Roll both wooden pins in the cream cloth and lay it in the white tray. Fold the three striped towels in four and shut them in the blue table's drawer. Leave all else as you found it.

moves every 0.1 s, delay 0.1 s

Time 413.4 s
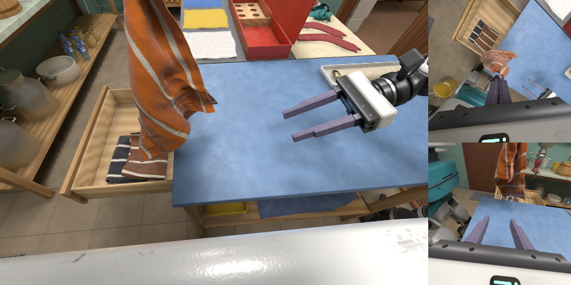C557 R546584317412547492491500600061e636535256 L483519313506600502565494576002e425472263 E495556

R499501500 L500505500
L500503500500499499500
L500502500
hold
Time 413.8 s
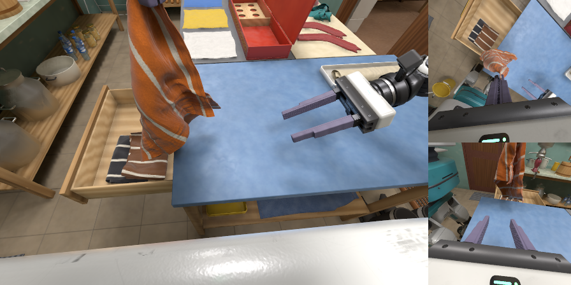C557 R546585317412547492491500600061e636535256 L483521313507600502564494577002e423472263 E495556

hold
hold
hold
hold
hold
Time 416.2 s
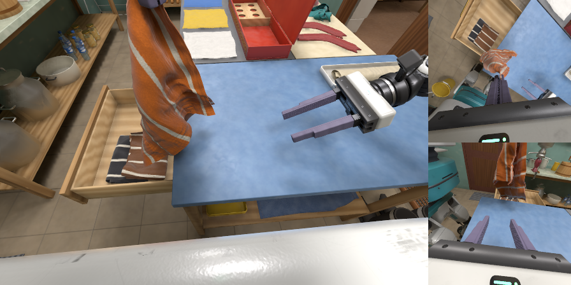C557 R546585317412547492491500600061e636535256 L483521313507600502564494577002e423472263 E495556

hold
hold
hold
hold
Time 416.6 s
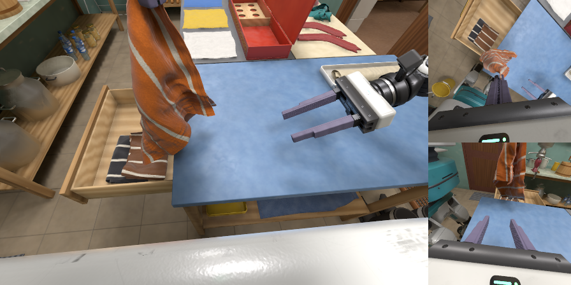C557 R546585317412547492491500600061e636535256 L483521313507600502564494577002e423472263 E495556

hold
hold
hold
hold
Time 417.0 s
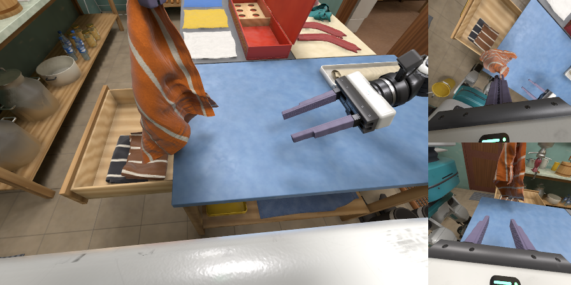C557 R546585317412547492491500600061e636535256 L483521313507600502564494577002e423472263 E495556

hold
hold
hold
hold
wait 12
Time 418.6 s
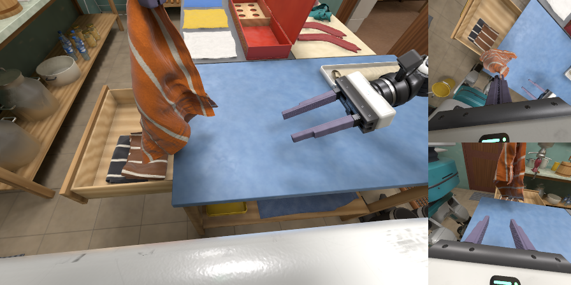C557 R546585317412547492491500600061e636535256 L483521313507600502564494577002e423472263 E495556

hold
hold
hold
hold
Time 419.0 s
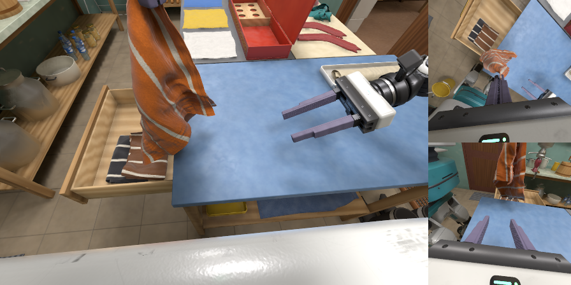C557 R546585317412547492491500600061e636535256 L483521313507600502564494577002e423472263 E495556

hold
hold
hold
hold
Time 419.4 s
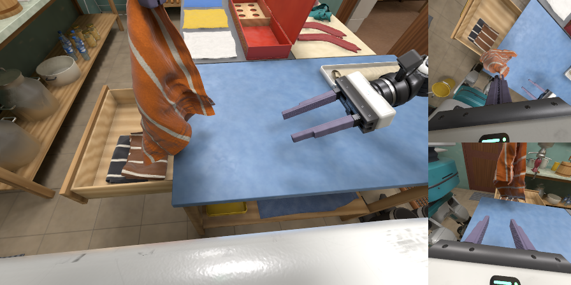C557 R546585317412547492491500600061e636535256 L483521313507600502564494577002e423472263 E495556

hold
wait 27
R497500503500500501500e499497506
R494501506500500501503e498497509
R492501509e497499512
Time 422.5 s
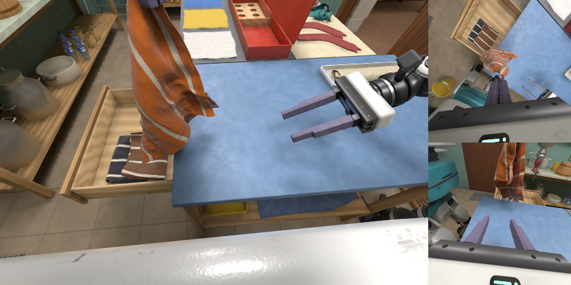C557 R545585318412547492491500600061e636535257 L483521313507600502564494577002e423472263 E495556

R491501510500499501504e495500514
R491500513
R489501513
R488501514500500501500
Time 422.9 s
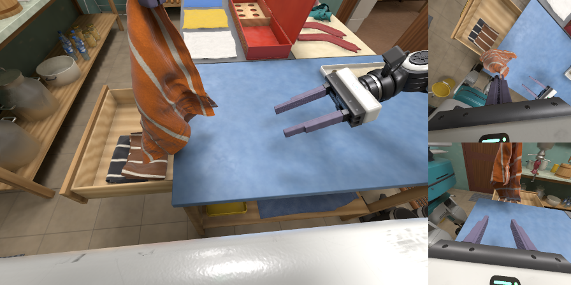C557 R542585322412546491490500599065e633534263 L483521313507600502564494577002e423472263 E495556

R487501516500500502503
R487501516e490508517
R487501516500499501500e490511516
R486501516e489513516
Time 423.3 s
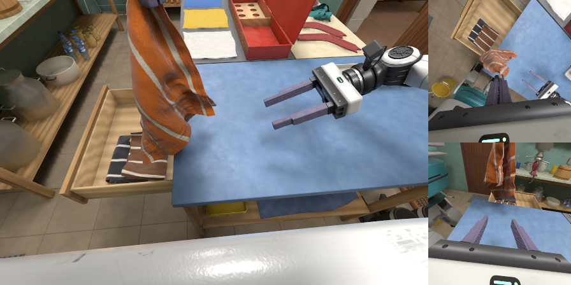C557 R535585330411544490489500599068e628537273 L483521313507600502564494577002e424472263 E495556

R485501516500500501504e489511515
R486502515500500501500e489510514
R486502514500500501500e488511515
R486501513500500501500e489512512
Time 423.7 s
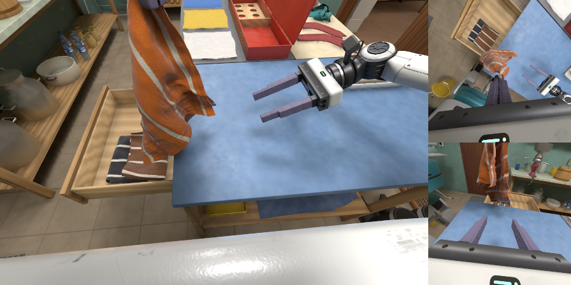C557 R529586336410543489488500599072e624541278 L483521313507600502564494577002e423472263 E495556

R486501512500500501503e489512511
R486501510500500501500e489511510
R486501508e490512508
R487502505
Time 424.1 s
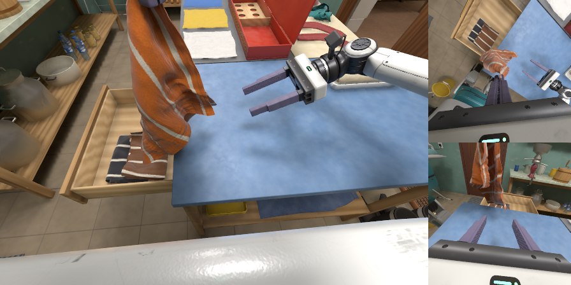C557 R523586341410541488487501599075e619546284 L483521313507600502564494577002e423472263 E495556

R488502503
R488501501
R488502500e495508503
R487502500500500501500e494507504
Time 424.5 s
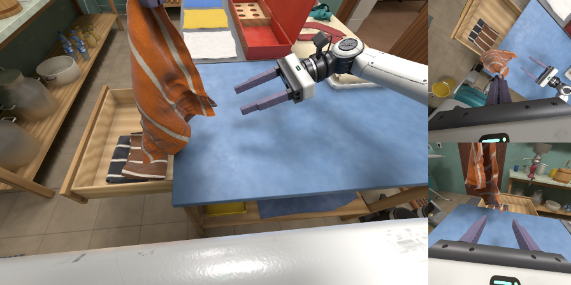C557 R517587343410541489488500599075e615550286 L483521313507600502564494577002e423472263 E495556

R486502500e494505504
R486502499e495502504
R486502499
R486501499
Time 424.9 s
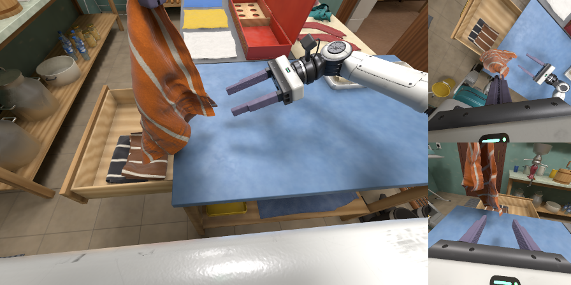C557 R511588343409541488487500599075e613551288 L483521313507600502564494577002e423472263 E495556

R486502499
R487503499
R488502500
R488502500
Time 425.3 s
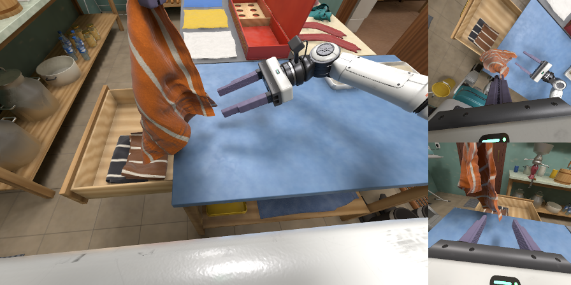C557 R505589342409541488487500599075e610552290 L483521313507600502564494577002e423472263 E495556

R488502499
R490502499
R491501500
R493501500
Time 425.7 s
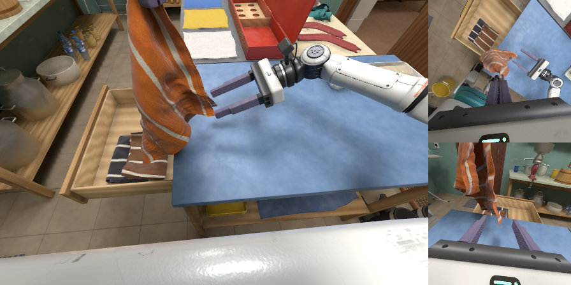C557 R500590342409541488488500599075e607554292 L483521313507600502564494577002e423472263 E495556

R495501500
hold
R499500500
hold
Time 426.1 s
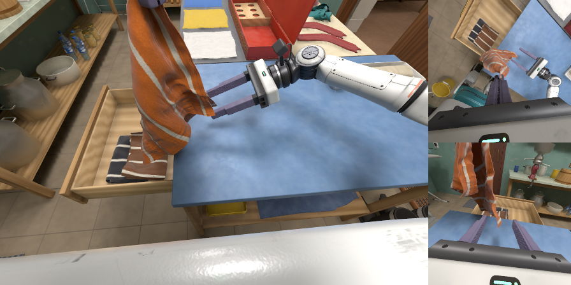C557 R498590342409541489488500599075e607554292 L483521313507600502564494577002e423472263 E495556

hold
R500500500500500500490
R500501500500500500478
R499502501
R499502501500500500467
R499502501
R499502501500500500487
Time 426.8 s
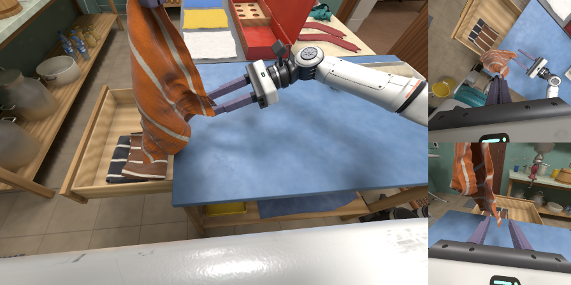C557 R497591342409541488488500599043e606554292 L483521313507600502564494577002e423472263 E495556

hold
R500501500
R500501500500500500493
hold
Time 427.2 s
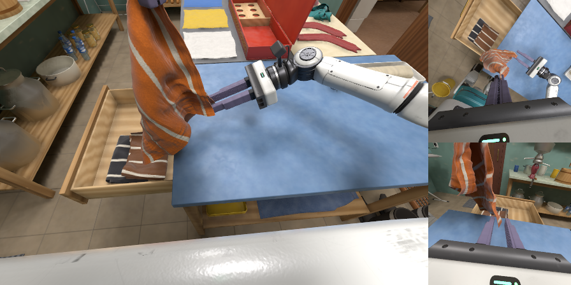C557 R497592342409541488488500599023e606555293 L483521313507600502564494577002e423472263 E495556

R500500500500500500492
hold
R500500500500500500494
hold
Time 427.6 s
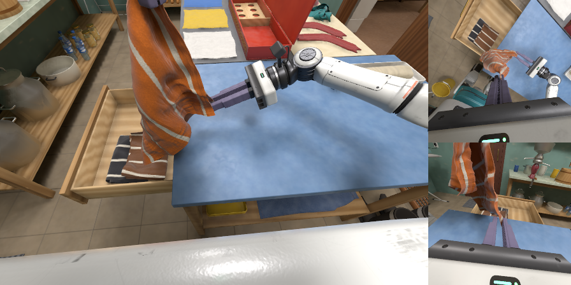C557 R497592342409541488488500599015e606555293 L483521313507600502564494577002e423472263 E495556

hold
hold
R500500500500500500495
hold
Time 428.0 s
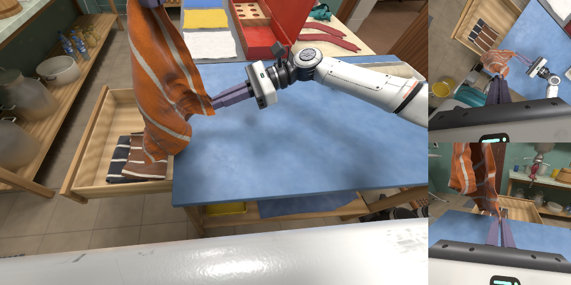C557 R497592342409541488488500599008e606555293 L483521313507600502564494577002e423472263 E495556

hold
hold
hold
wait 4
R503498499500500499500 L499500499500502500500
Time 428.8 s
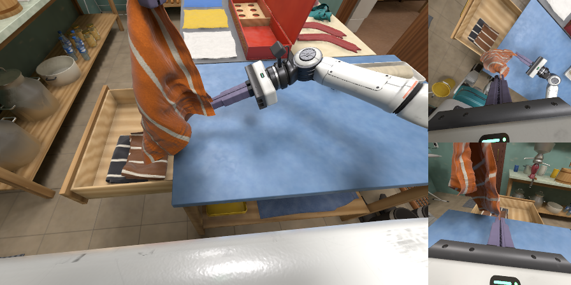C557 R497592342409541488488500599002e606555293 L483521313507600502564494577002e423472263 E495556

R506497497501500498500 L499501499500505500500
R507496496501500498500 L499502498501508500500
R508496496500500498500 L498502498501509500500
R510496496500500497500e508490497 L498502498501509500500
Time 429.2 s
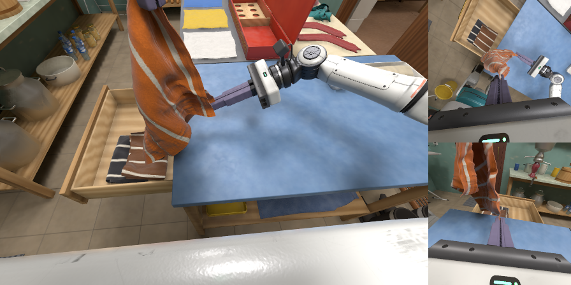C557 R499590341410543489488500599002e608553292 L483522312507600502569493572002e422473264 E495556

R511495496501500497500e509488496 L498502498501510500500
R512494495501500497500 L498502498501512500500
R512494494501499497500 L497503497501513499500
R513494494501499496500 L497503497501513499500
